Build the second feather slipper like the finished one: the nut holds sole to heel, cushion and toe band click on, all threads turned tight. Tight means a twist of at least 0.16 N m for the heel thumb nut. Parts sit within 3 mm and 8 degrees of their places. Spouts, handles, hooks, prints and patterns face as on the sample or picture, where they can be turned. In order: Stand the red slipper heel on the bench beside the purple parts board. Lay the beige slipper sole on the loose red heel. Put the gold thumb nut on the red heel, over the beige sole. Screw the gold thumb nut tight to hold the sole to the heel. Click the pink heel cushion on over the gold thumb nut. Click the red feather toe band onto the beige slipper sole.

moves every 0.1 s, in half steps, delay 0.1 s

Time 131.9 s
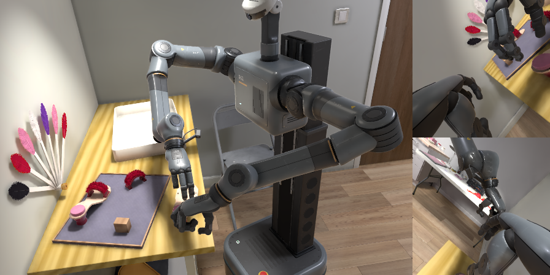C530 R475670452501596471519471406061t517508624i527585625m506585624r487540567e455592567 L479674414477595481597522491022t517480608i526427609m506456574r487460566e600607422

R519442442460514503500e484586511
R496436452462522504500e486600515
R468432466465530506500e493604522
R440434483472538507500e502610521
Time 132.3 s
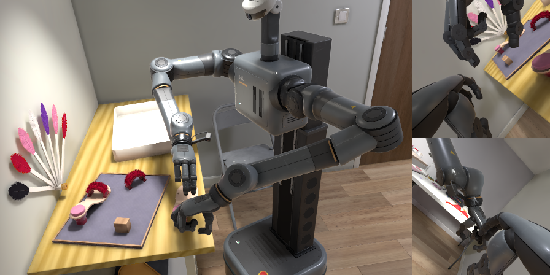C530 R477656439493584446509446416061t517508624i527585625m506585624r487540567e452609568 L479674414477595481597522491022t517480608i526427609m506456574r487460566e600607422

R415444503481544506500e508610529
R393460529490548503500e516608532
R375480556500552500500e523604535
R366502581511552496500e531602539
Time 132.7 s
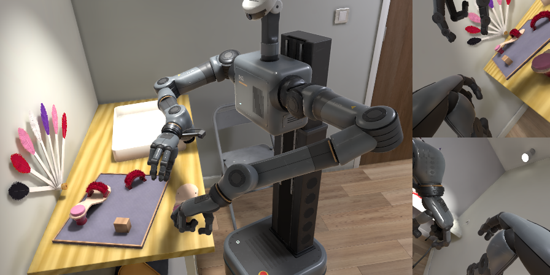C530 R457645441472577443484438423061t517508624i527585625m506585624r487540567e453631574 L479674414477595481597522491022t517480608i526427609m506456574r487460566e600607422

R364524603520550493500e538596539
R374546623527548491500e543588540
R389562637531542486500e546578542
R409574644534536481500e549568542
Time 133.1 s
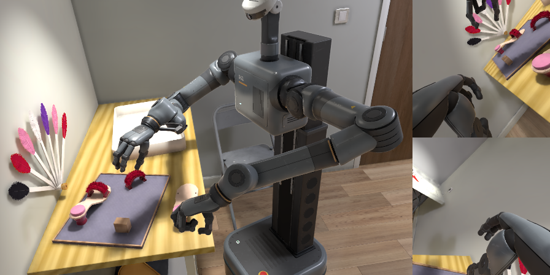C530 R429652466461587469453452426061t517508624i527585625m506585624r487540567e461652583 L479674414477595481597522491022t517480608i526427609m506456574r487460566e600607422

R429578647536530479500e547558538
R448576641534524481500e546550535
R465570629531518479500e543542530
R480560613527512481500e536532525
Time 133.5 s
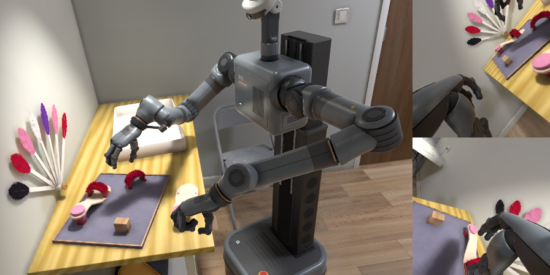C530 R415669498472596498433479429061t517508624i527585625m506585624r487540567e471665592 L479674414477595481597522491022t517480608i526427609m506456574r487460566e600607422

R490550593522510484500e530524520
R496536572515508486500e524516515
R499524547510504490500e514510508
R500512523506500495500e505504504
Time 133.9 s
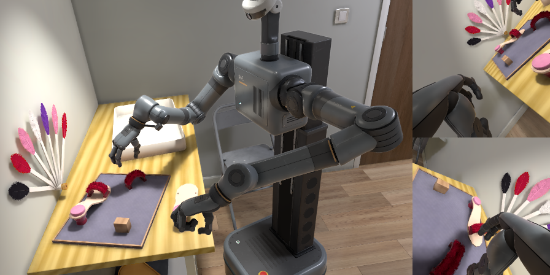C530 R414678518485598513427497432061t517508624i527585625m506585624r487540567e479671598 L479674414477595481597522491022t517480608i526427609m506456574r487460566e600607422

R501504506504500498500
hold
hold
hold
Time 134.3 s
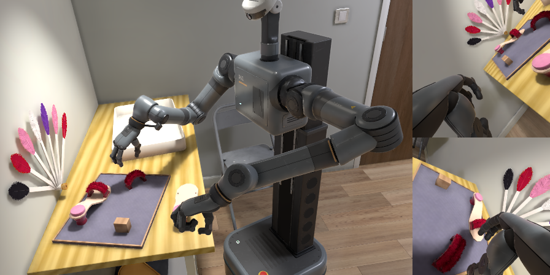C530 R414679519486598515427500432061t517508624i527585625m506585624r487540567e479672598 L479674414477595481597522491022t517480608i526427609m506456574r487460566e600607422

R500514500t500495500i501506500m500505500
R500530500t500490500i501511500m500511500
R498536499499500502500t500485500i501516500m500516500
R498530499t500483498i501513499m500517500
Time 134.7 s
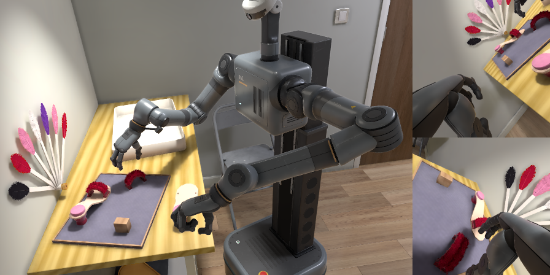C530 R414684519486598515427500432075t517502624i528593625m506593624r487540567e480672599 L479674414477595481597522491022t517480608i526427609m506456574r487460566e600607422

R500518500i501508499
Ri501505499
hold
hold
R505512496
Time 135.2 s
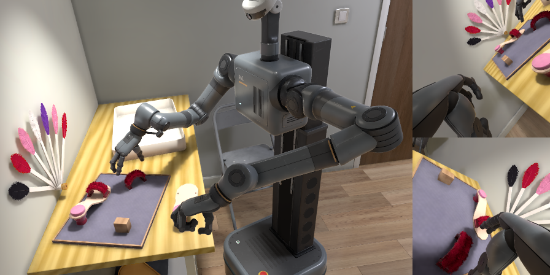C530 R414687519485598515427500432096t517487622i529606624m506607624r487540567e482674600 L479674414477595481597522491022t517480608i526427609m506456574r487460566e600607422

R512524491
R515534486500498500500
R515538486
R512534491
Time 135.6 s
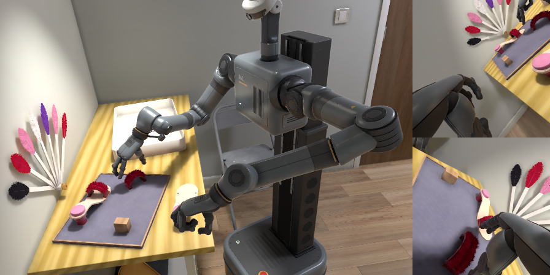C530 R416692517485598515427500431096t517487622i529606624m506607624r487540567e484675599 L479674414477595481597522491022t517480608i526427609m506456574r487460566e600607422

R506528495
R501526498
R500526500
R500524500
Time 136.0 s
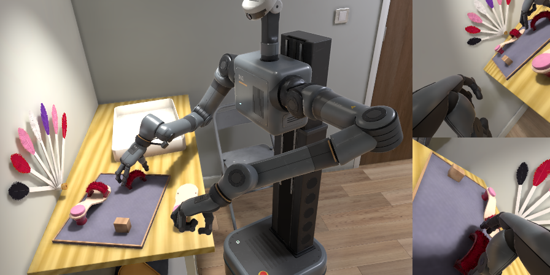C530 R417698516485598515427499431096t517487622i529606624m506607624r487540567e486676600 L479674414477595481597522491022t517480608i526427609m506456574r487460566e600607422

R500520500
R500512500
hold
hold
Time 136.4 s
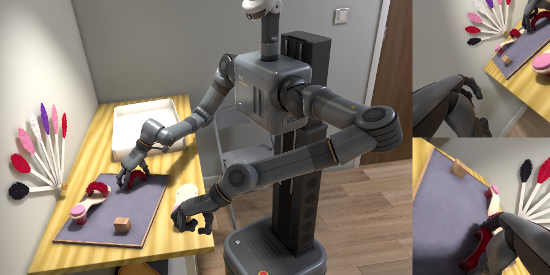C530 R417703516485598515427499431096t517487622i529606624m506607624r487540567e488677600 L479674414477595481597522491022t517480608i526427609m506456574r487460566e600607422

hold
Rt500504501i500496501m500495500
hold
Rt500506502i500496501m500495500
Rt500509501i499494500m500495500
R499500502500502500500m500495500
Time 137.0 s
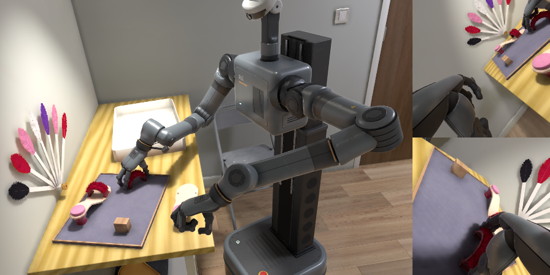C530 R417703516485598515428499431094t517491623i529602625m506602624r487540567e488677600 L479674414477595481597522491022t517480608i526427609m506456574r487460566e600607422

Rt500505500i500496500m500495500
Rt500503500i500495500m500495500
R500500500500502500500t500504500i499495500m500495500
Ri500499500m500495500
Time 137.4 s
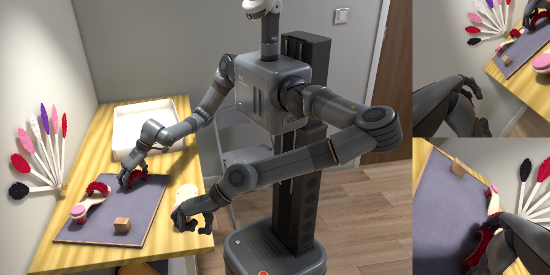C530 R417703516485598515427499432081t517499624i528596625m506596624r487540567e488677600 L479674414477595481597522491022t517480608i526427609m506456574r487460566e600607422

Rt500499500i500502500m500495500
Rm500495500
Rt500504500i500497500m500499500
R502496501t500511501i500494501m500499500r500500498
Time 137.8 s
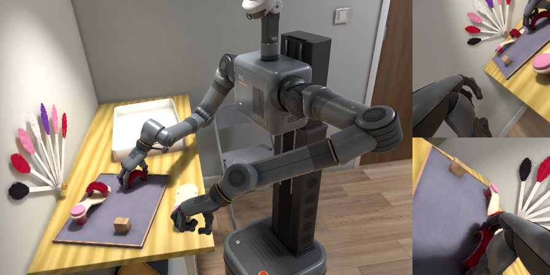C530 R417703516485598515426499432079t517498624i528596625m506591624r487540567e488677600 L479674414477595481597522491022t517480608i526427609m506456574r487460566e600607422

R503482500t500515501i499492501m500498500r500500497
R503466500500498500500t500511501i500494501m500496500
R505452496500490500500m500495500r500500497
R510448497500480500500t501508500r500500497
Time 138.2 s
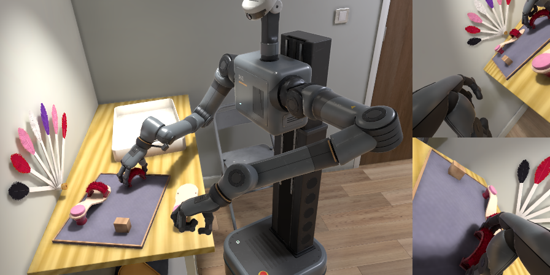C530 R417699516485598515427499432073t516503624i528593625m506591624r487540564e487677600 L479674414477595481597522491022t517480608i526427609m506456574r487460566e600607422

R515454496500472500500
R519464494500466500500r500500497
R520468493500464500500
R520468493500464500500t501508500i500494500m500495500r500500497
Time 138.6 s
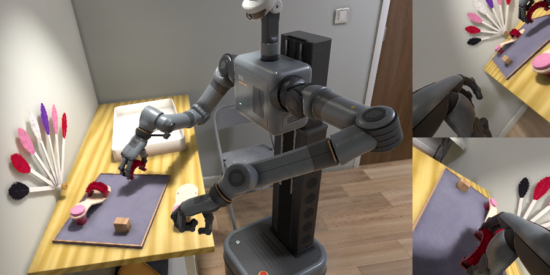C530 R420689515483598512442499419070t517504624i528592625m506590624r487540561e484674602 L479674414477595481597522491022t517480608i526427609m506456574r487460566e600607422

R522472491500464500500
R524476491500464500500
R526480492500464500500t500508500r500501499
R527484491500464500500
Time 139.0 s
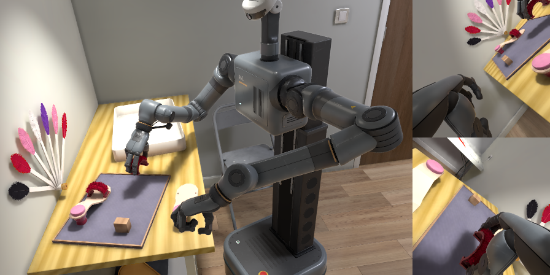C530 R425683513480598506467499406068t517505624i527590625m506589625r487540558e481671605 L479674414477595481597522491022t517480608i526427609m506456574r487460566e600607422

R528490489500464500500
R531494489500464500500r500501499
R532496487500464500500t500510500i500495500m500494499
R532498487500464500500
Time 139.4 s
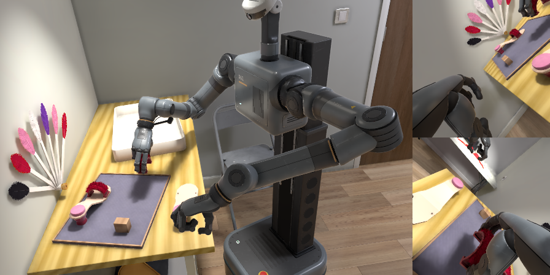C530 R432681510479598501494499400067t517505623i527590625m506589625r487541557e479669607 L479674414477595481597522491022t517480608i526427609m506456574r487460566e600607422

R534500488500462497500
R534502488500462497500
R534500488500464500500
R535500487500464500500
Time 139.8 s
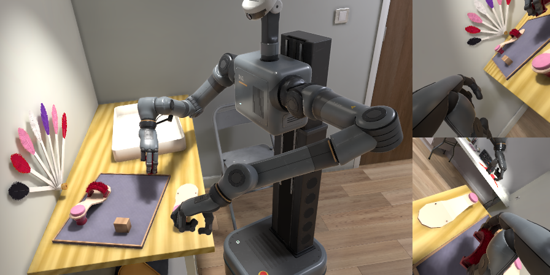C530 R439681507480598494523499403065t516506623i527588625m506588624r487542557e477667607 L479674414477595481597522491022t517480608i526427609m506456574r487460566e600607422

R534500485500464500500
R532500487500464500500
R532498487500464500500
R535500487501464498500t501510500i500495500m500494500r500501500
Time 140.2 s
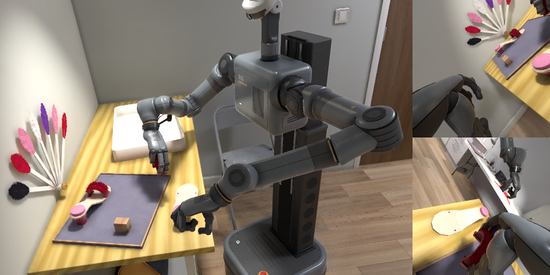C530 R447681504482598489549499413065t516506623i527588625m506587624r487542557e474665605 L479674414477595481597522491022t517480608i526427609m506456574r487460566e600607422

R532502487501464498500
R530504487500464500500
R530508487500464500500
R528514489500464500500
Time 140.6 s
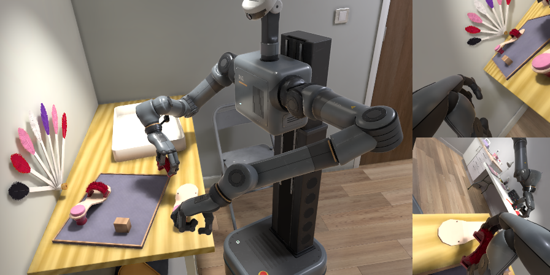C530 R454681501486598485571499430064t517507623i527587624m506587624r486543557e471664601 L479674414477595481597522491022t517480608i526427609m506456574r487460566e600607422

R528516489498464499500
R527518491501464498500
R523522490500464500500e497500470
R523526490500464500500e499502472
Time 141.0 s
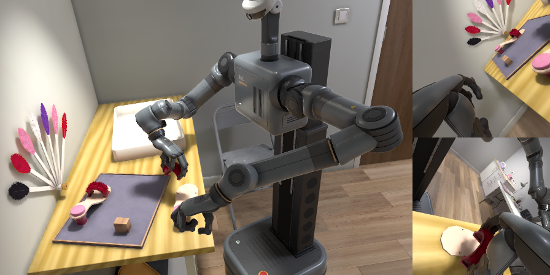C530 R461684499491598481588499452063t517507623i527587624m506587624r486543557e469663596 L479674414477595481597522491022t517480608i526427609m506456574r487460566e600607422

R522526491500464500500
R522528491500464500500
R519534492500468500500
R516538492500474500500
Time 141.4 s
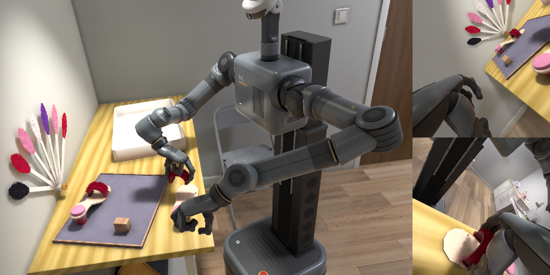C530 R466691497497598479598499478063t517507623i527587624m506586624r486543557e469663590 L479674414477595481597522491022t517480608i526427609m506456574r487460566e600607422

R508538496500486500500
R503532500
R502520501
R500506500500500500500
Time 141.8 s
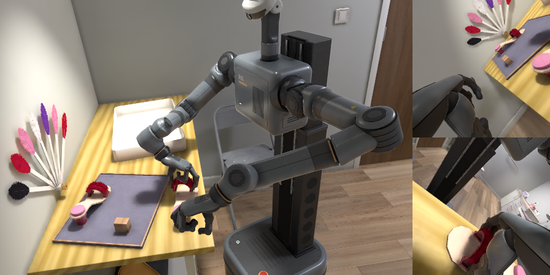C530 R468699496500598479600498491064t517507623i527587624m506587624r486543557e469663587 L479674414477595481597522491022t517480608i526427609m506456574r487460566e600607422

hold
hold
R504502501497496498500
R509504502491492496500
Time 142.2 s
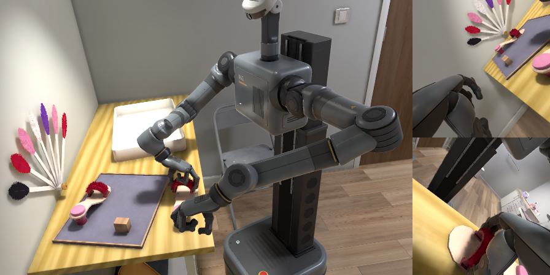C530 R468699496500598479600498491066t517505623i527588624m506587624r486543557e470664587 L479674414477595481597522491022t517480608i526427609m506456574r487460566e600607422

R510508500491492496500
R507508500494494495500
hold
R500502500
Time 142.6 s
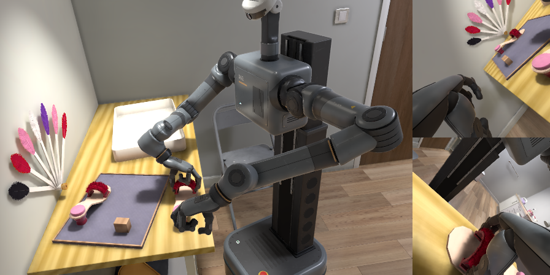C530 R470701495504596474600494496069t516503623i527590624m506588624r486543557e471665588 L479674414477595481597522491022t517480608i526427609m506456574r487460566e600607422

hold
hold
hold
R504502498505500504500
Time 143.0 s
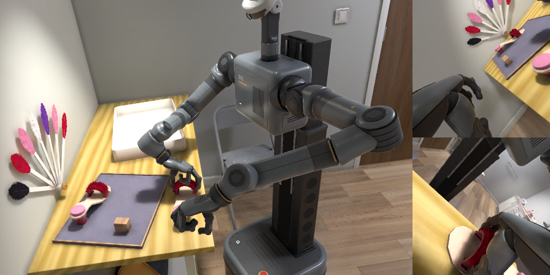C530 R470701495505596474600494497070t516503623i528590624m506588624r486543557e471665588 L479674414477595481597522491022t517480608i526427609m506456574r487460566e600607422

R505506496509502504500
R504508498508502503500
R503508500
R500508500
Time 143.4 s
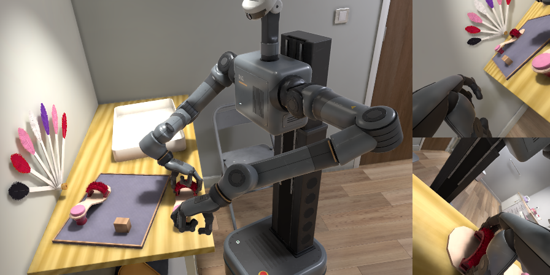C530 R471703495502598479600497496070t516503623i528590624m506588624r486543557e471665587 L479674414477595481597522491022t517480608i526427609m506456574r487460566e600607422

R500508500
hold
R500500500
hold
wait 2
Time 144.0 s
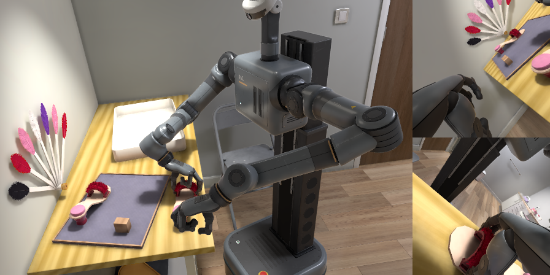C530 R471703495502598478600497496070t516503623i528590624m506588624r486543557e471665586 L479674414477595481597522491022t517480608i526427609m506456574r487460566e600607422

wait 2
R500502500t502519500i500491501m499491499
R499506502t502526499i500487501m499488499
R499510502t502527499i500487501m499488499
R497514500i500486500m499488498
R497516500i500486500m499488498
R497520500
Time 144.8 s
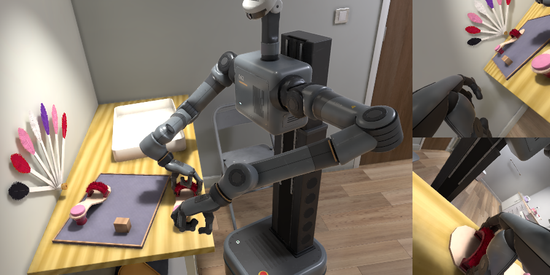C530 R471704495502598478600497496069t516504623i528590624m506588624r486543557e471665586 L479674414477595481597522491022t517480608i526427609m506456574r487460566e600607422

R494524501
R494526501
R494530501
R494534501
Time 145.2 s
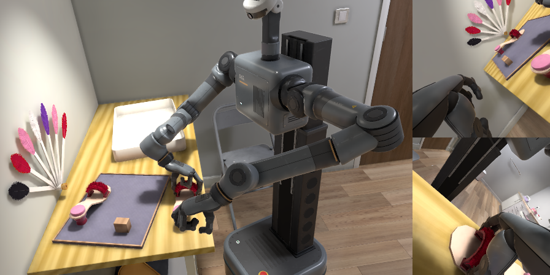C530 R471704495502597478600497496068t515504623i528590624m506588624r486543557e471665586 L480674414476595481597522491022t517480608i526427609m506456574r487460566e600607422

R493538500
R493542500
R497504498501500498500
R498502499
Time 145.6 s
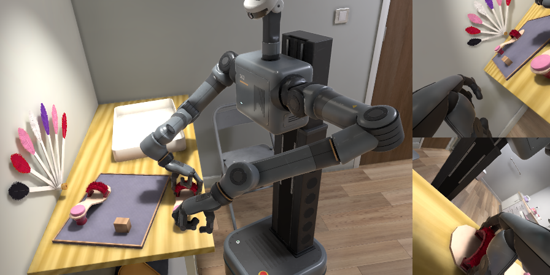C530 R471704495502597477600497495068t515504623i528590624m506588624r486543557e471665586 L480674414476595481597522491022t517480608i526427609m506456574r487460566e600607422

hold
hold
hold
hold
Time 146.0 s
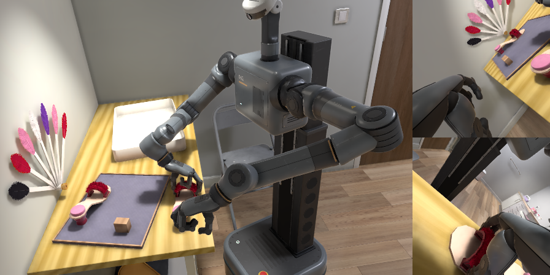C530 R470704495502597478600497495068t515504623i528590624m506588624r486543557e471665586 L479674414477595481597522491022t517480608i526427609m506456574r487460566e600607422

R498500499500500500500
Rt502526499
hold
hold
R502504501t501519500i499490501m500490500
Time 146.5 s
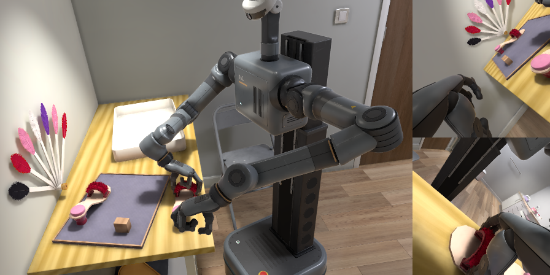C530 R470704495502598478600497495069t516504623i528590624m506588624r486543557e471665586 L479674414477595481597522491022t517480608i526427609m506456574r487460566e600607422

R502506504501500498500t500506500i500496500m500497500
Rt500499500i500501500m500501500
Rt501499500m500501500
Rt501499500i500502500m500502500
R502506501501502498500t501498500i500502500m500502500
Rt501495500i501506500m500506500r500499501
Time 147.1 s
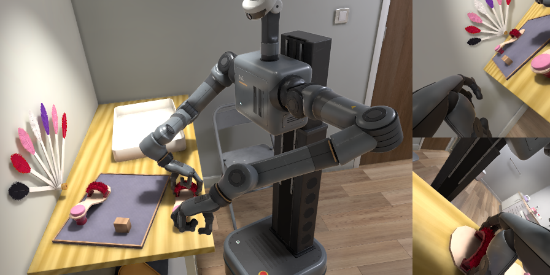C530 R470704495502598479600497495072t515502623i528592624m506590624r486543557e471665586 L479674414477595481597522491022t517480608i526427609m506456574r487460566e600607422

Rt502489500i501510500m500511500r500499505
R499504502498502499500t504484499i501512500m500515500
R499502502t504484497r500499505
R500484500t501493499r500499505
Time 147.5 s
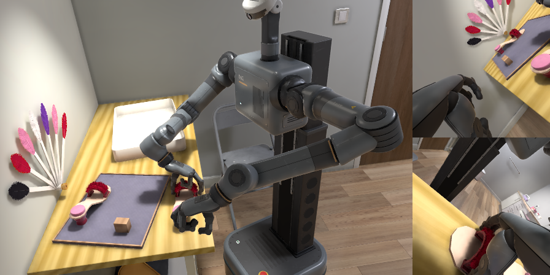C530 R471705495502598479600496494093t516492623i529603624m506601625r487542560e471665587 L479674414477595481597522491022t517480608i526427609m506456574r487460566e600607422

R500466500t499500500r500499505
R499452504502500501500t499503501m500501500
R496446512500500503500
R492438524500500507500
